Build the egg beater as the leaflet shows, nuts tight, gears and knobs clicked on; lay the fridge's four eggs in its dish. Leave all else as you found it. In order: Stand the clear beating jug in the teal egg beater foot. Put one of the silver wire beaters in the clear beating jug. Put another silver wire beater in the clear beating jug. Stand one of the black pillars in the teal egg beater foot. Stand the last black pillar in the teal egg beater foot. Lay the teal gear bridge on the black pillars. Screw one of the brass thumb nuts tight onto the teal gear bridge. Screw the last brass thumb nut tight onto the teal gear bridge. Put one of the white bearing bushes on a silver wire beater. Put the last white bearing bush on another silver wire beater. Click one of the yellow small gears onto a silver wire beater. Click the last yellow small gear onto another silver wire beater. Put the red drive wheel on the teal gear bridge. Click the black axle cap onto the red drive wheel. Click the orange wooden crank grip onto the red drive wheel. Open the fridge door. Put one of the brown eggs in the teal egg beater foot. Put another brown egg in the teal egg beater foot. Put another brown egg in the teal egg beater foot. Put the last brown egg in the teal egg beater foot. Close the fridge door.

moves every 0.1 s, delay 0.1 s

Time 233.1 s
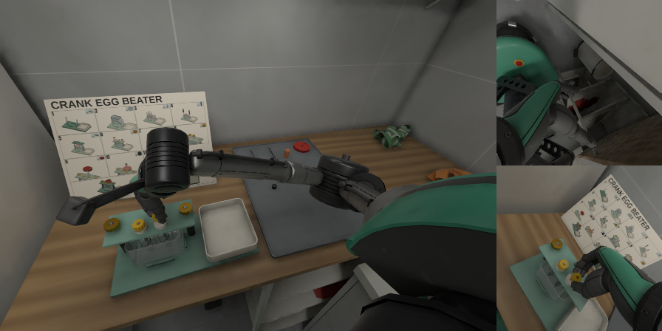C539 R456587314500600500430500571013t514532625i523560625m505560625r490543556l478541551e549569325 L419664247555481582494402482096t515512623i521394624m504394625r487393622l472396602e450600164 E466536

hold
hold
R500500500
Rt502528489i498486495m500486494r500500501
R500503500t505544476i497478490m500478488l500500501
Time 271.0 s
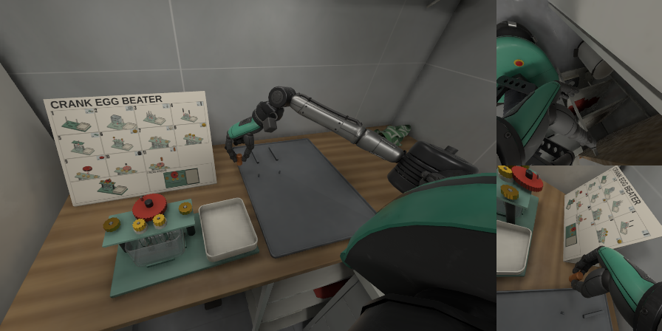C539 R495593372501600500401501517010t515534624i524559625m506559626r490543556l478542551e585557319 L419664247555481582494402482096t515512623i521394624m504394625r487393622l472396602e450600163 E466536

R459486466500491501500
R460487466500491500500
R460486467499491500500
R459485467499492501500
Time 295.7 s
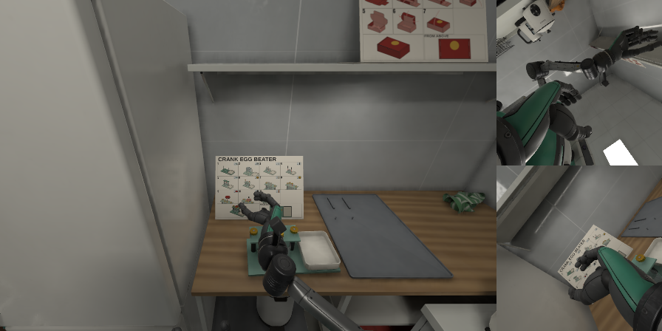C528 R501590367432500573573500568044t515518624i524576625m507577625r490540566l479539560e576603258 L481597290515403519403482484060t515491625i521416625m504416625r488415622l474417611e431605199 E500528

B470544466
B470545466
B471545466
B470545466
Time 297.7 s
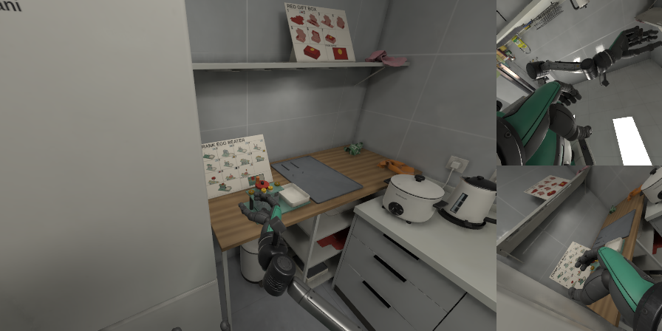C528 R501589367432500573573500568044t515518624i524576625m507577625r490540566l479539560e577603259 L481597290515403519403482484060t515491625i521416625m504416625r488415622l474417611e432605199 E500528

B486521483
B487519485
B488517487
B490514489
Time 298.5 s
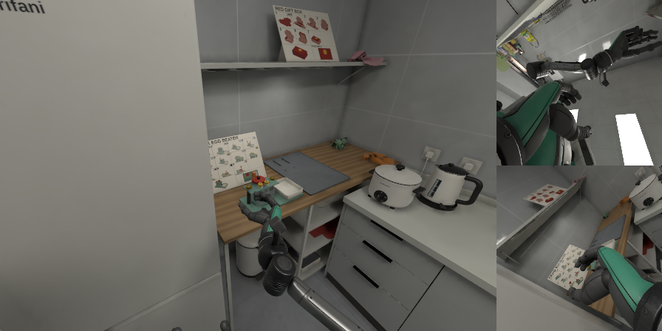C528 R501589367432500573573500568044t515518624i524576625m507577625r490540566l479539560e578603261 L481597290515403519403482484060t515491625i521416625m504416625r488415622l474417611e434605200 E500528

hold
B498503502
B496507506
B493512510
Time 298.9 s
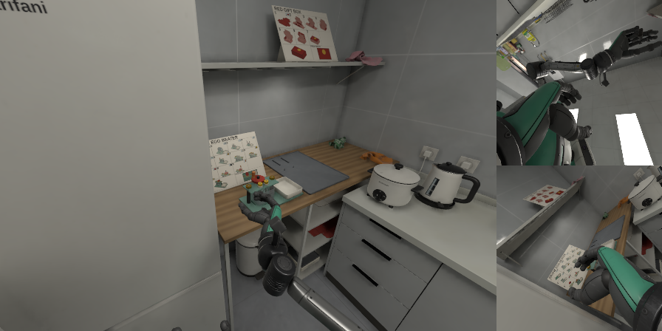C528 R501590367432500573573500568044t515518624i524576625m507577625r490540566l479539560e578603261 L481597290515403519403482484060t515491625i521416625m504416625r488415622l474417611e433605199 E500528

B490517514
B486522518
B483527523
B481530526
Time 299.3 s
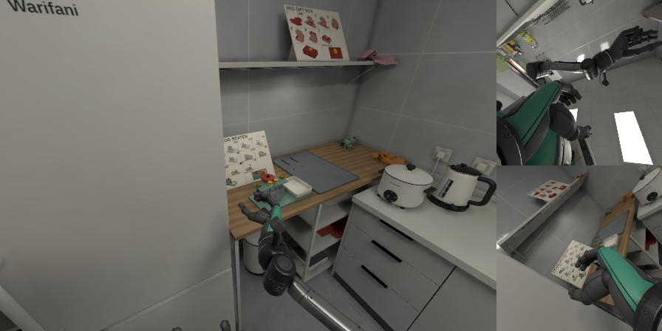C528 R501590367432500573573500568044t515518624i524576625m507577625r490540566l479539560e576603260 L481597290515403519403482484060t515491625i521416625m504416625r488415622l474417611e432605198 E500528

B480534529
B478536531
B476539533
B474540535
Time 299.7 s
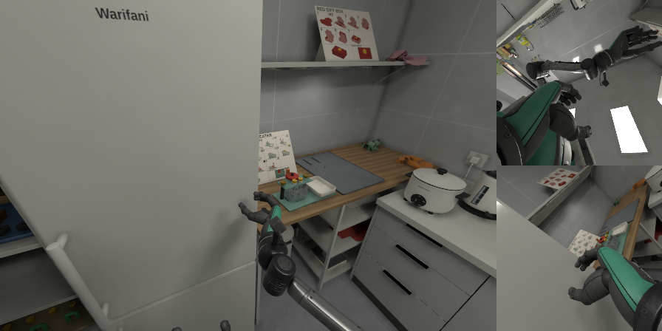C528 R501590367432500573573500568044t515518624i524576625m507577625r490540566l479539560e578603260 L481597290515403519403482484060t515491625i521416625m504416625r488415622l474417611e433605199 E500528

B474542536
B474542536
B474542536
B474541536
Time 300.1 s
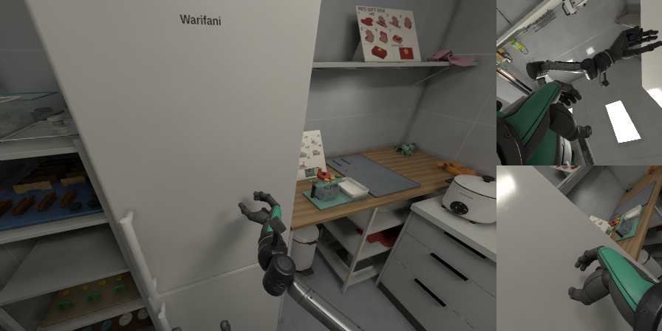C528 R501589367432500573573500568044t515518624i524576625m507577625r490540566l479539560e578603261 L481597290515403519403482484060t515491625i521416625m504416625r488415622l474417611e434605200 E500528

B475540535
B476538532
B478535530
B480532528
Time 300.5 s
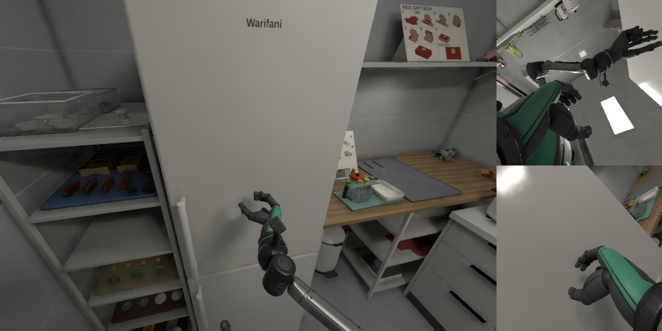C528 R501590367432500573573500568044t515518624i524576625m507577625r490540566l479539560e576603260 L481597290515403519403482484060t515491625i521416625m504416625r488415622l474417611e432605197 E500528

B482529525
B485525521
B488520517
B491515513
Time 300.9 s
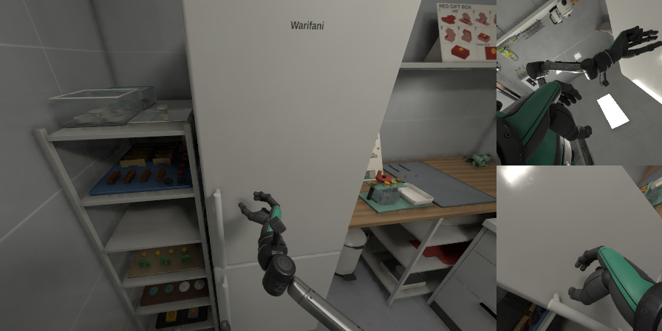C528 R501589367432500573573500568044t515518624i524576625m507577625r490540566l479539560e578603261 L481597290515403519403482484060t515491625i521416625m504416625r488415622l474417611e434605200 E500528

B494510509
B497505504
hold
hold
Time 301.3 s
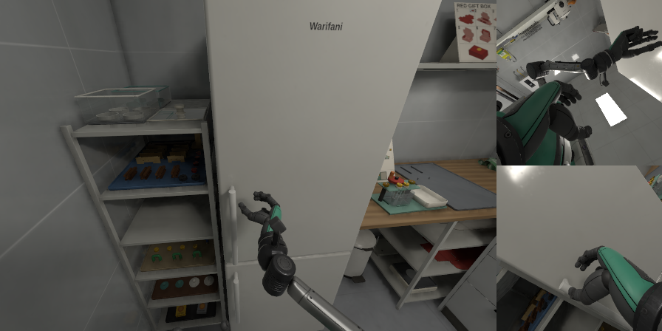C528 R501589367432500573573500568044t515518624i524576625m507577625r490540566l479539560e579603261 L481597290515403519403482484060t515491625i521416625m504416625r488415622l474417611e434605200 E500528

hold
hold
hold
R497511501500497500500
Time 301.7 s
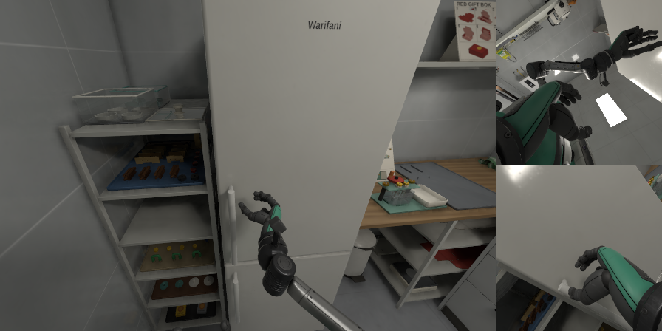C528 R501590367432500573573500568044t515518624i524576625m507577625r490540566l479539560e578603260 L481597290515403519403482484060t515491625i521416625m504416625r488415622l474417611e433605199 E500528

R496525504500495500500
R495535506500493500500
R494538506500492500500
R493539506500492500500
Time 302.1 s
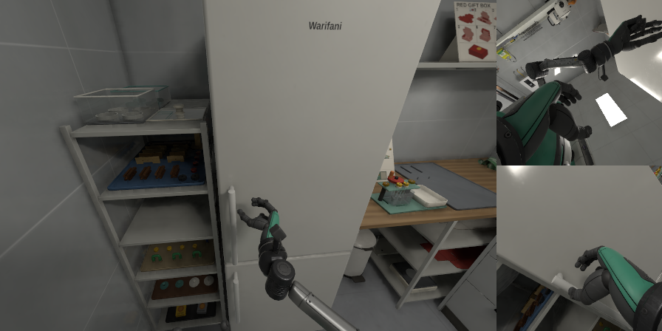C528 R500596368429500570570500571044t515518624i524576625m507577625r490540566l479539560e578603260 L481597290515403519403482484060t515491625i521416625m504416625r488415622l474417611e433605200 E500528

R492539506500492500500
R491539506499491500500
R490537507499492500500
R486527511500494500500
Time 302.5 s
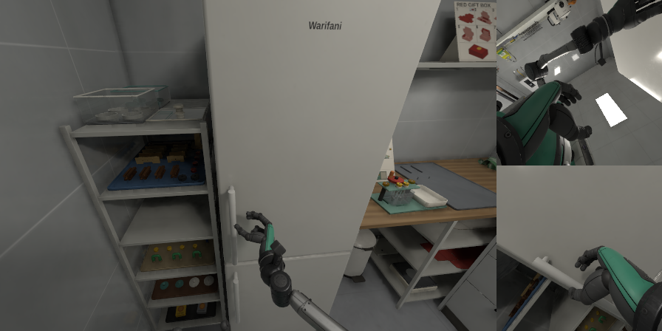C528 R496614370420500560560500580044t515518624i524576625m507577625r490540566l479539560e574604260 L481597290515403519403482484060t515491625i521416625m504416625r488415622l474417611e433605199 E500528

R482516514500497500500
R479507514
R480502513t500503500i500497500m500498500
R487500509t500506500i500495500m500496500
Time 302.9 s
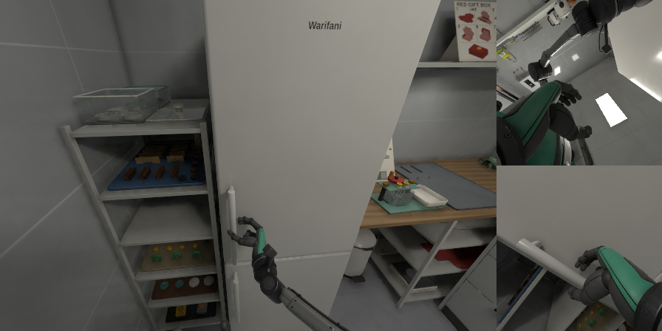C528 R489622375417500555555500583044t515518624i524576625m507577625r490540566l479539560e566603266 L481597290515403519403482484060t515491625i521416625m504416625r488415622l474417611e433605199 E500528

R495499506i500495500m500496500
Rt500504500i500495500m500496500
Rt500503500i500495500m500496500
R499500501t500503500i500495500m500496500
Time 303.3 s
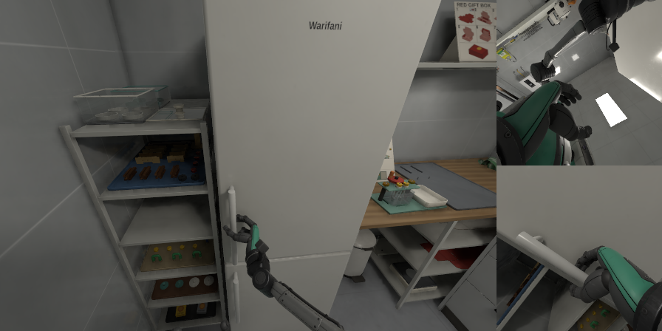C528 R485622378417500555555500583033t515523624i524570625m507572625r490540566l479539560e562602269 L481597290515403519403482484060t515491625i521416625m504416625r488415622l474417611e433605199 E500528

R497500502t500503500i500495500m500496500
R495499503t500504500i500495500m500496500
R496499502t500504500i500495500m500496500
R497500502t500504500i500495500m500496500
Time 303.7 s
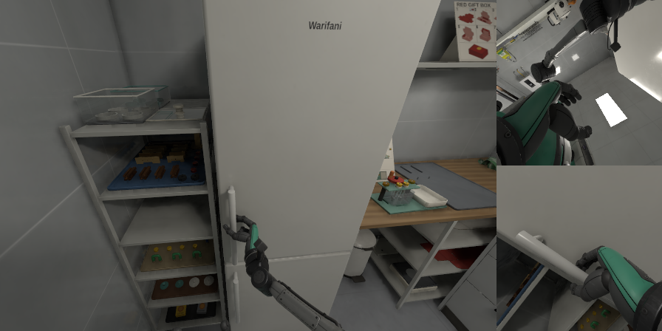C528 R484622379417500555555500583024t515527624i524564625m507567625r490540566l479539560e561602270 L481597290515403519403482484060t515491625i521416625m504416625r488415622l474417611e433605199 E500528

Rt500504500i500495500m500496500
Rt500504500i500495500m500496500
Rt500504500i500495500m500496500
Rt500504500i500494500m500495500
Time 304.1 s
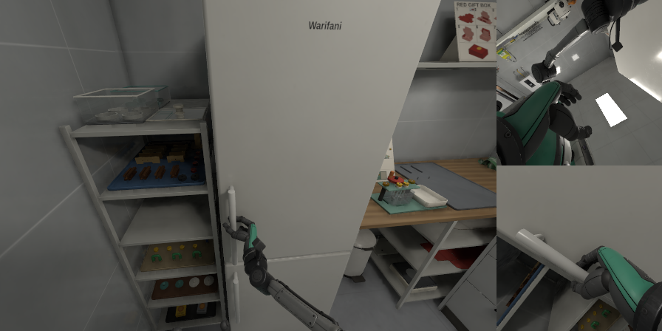C528 R483622379417500555555500583013t515532624i524558626m507562625r490540566l479539560e560601270 L481597290515403519403482484060t515491625i521416625m504416625r488415622l474417611e433605199 E500528

Rt500504500i500499500m500495500
Rt500504500m500495500
Rt500504500m500495500
R500500497t500505500m500495500
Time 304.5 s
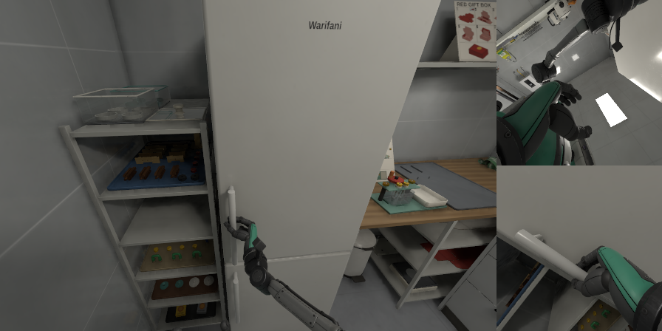C528 R483622379417500555555500583005t515536624i524556626m507556625r490540566l479539560e560601270 L481597290515403519403482484060t515491625i521416625m504416625r488415622l474417611e433605199 E500528

R502499492t500507498i499494498m499497499e507502496
R503499488t503527487i496482493m498489493r500501498l500500498
R504500485t507542472i493471485m498480486r500500497l500500497
R506500482t503524488i497482493m500488493r500500499l500500499
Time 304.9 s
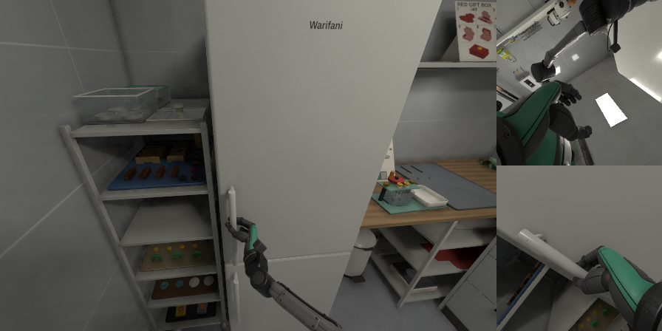C528 R484622378417500555555500583000t515541624i524559627m506553625r490540566l479539560e562602269 L481597290515403519403482484060t515491625i521416625m504416625r488415622l474417611e434605199 E500528

R509500477t500498501i500498500m501499500r500500502l500500502
R512499469t499494502i499501500m500502501r500500502l500500502
R517498458501500500500t498494502i498500500
R521499451t499495501i499497499m500499498
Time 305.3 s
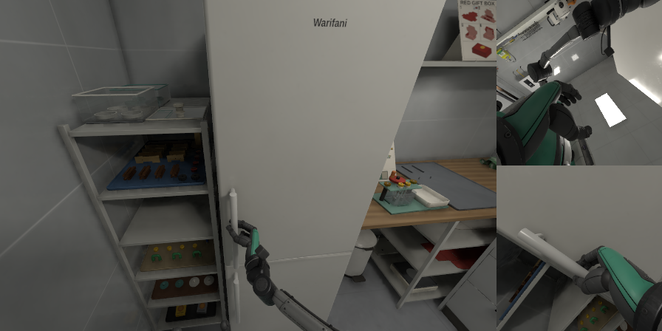C528 R485623372416500555555501584001t517543623i526563627m507555626r491540565l479539559e567604262 L481597290515403520403482484060t515491625i521416625m504416625r488415622l474417611e434605197 E500528

R524499450501500500500t500496500i500500499m500501499e537504465
R524499453t500494500i500502499m500506500e538499468
R524500455500499500500t500494500i499500499m500506500
R526500455m499505499
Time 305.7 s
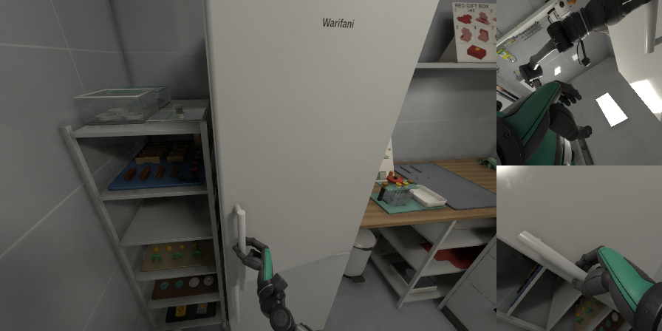C528 R494622353416500555555500584010t515535624i524563626m507558626r491540566l479539559e580606251 L481597290515403519403482484060t515491625i521416625m504416625r488415622l474417611e433605200 E500528

R529499454t500499500i500498500
R532499454501499501500t500501500
R534499456i500497499m500499500
R535499459m500498500
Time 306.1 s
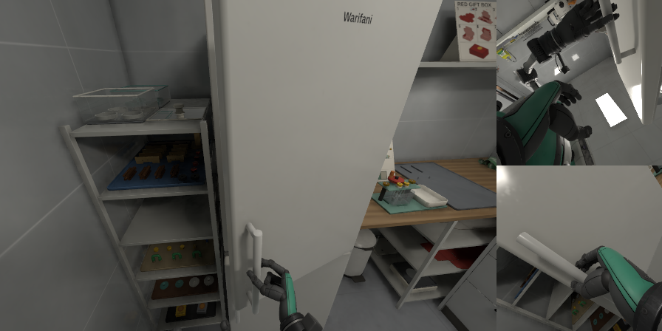C528 R506622334416501554554500584016t515532624i524563626m506564625r491540566l479539559e595601237 L481597290515403519403482484060t515491625i521416625m504416625r488415622l474417611e433605199 E500528

R536500461500499501500t500502500i499496499m500501500
R538500463t501509498i499494499m500498499r500500499l500500499e536464487
R539500465t501517494i498491497m500494497r500500497l501500497
R542500467501499500500t502518494
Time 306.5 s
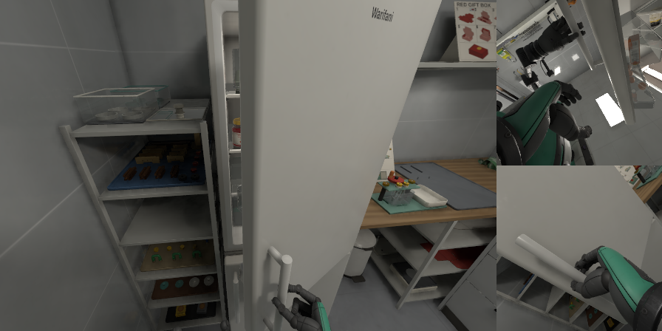C528 R519622319415500553553500585015t515532625i524561626m506563625r491540566l479539559e610589229 L481597290515403519403482484060t515491625i521416625m504416625r488415622l474417611e433605199 E500528

R544500469t501514496i499494498m500497499r500500497l501501497
R547500472t501512496r499500497l500500497
R548500475i500496499m500499500l500500498
R550500477t501510497i500497499m501500500r500500497l500500498
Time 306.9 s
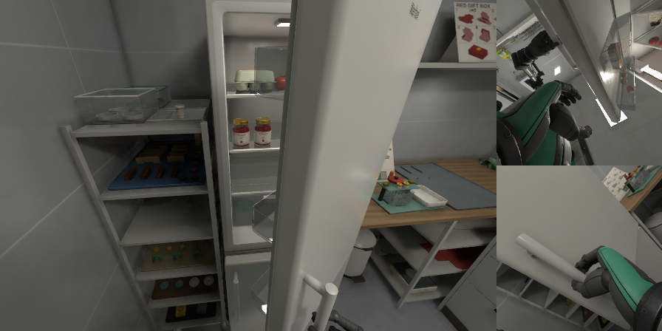C528 R539622303415501552552500585011t515533624i523558625m506560624r490540561l479539555e622572227 L481597290515403519403482484060t515491625i521416625m504416625r488415622l474417611e434605200 E500528

R551500479t501509498i500499500m500501501r500501497l500501498
R552500482500502501500m500501500l500501498
R553500485t501509498i500501500r500501498l500501498
R554500487501502500500t501509498i500500499m500501500r500501499l500501499
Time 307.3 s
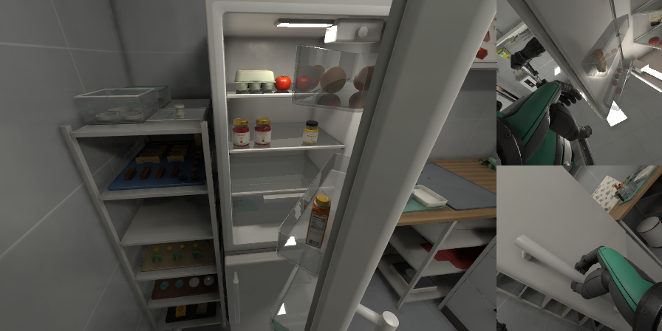C528 R556622294415501552552500585013t514531625i523557625m506560624r490541558l479540553e628556229 L481597290515403519403482484060t515491625i521416625m504416625r488415622l474417611e434605200 E500528

R555501489501502500500t501509498m500502501r500501500l500501500
R556501491t502507499i500503501m500500502r500499507l500498506
R556501494501502500500t502510498m500499501r500499506l500498505
R556501497501503500500t502513497
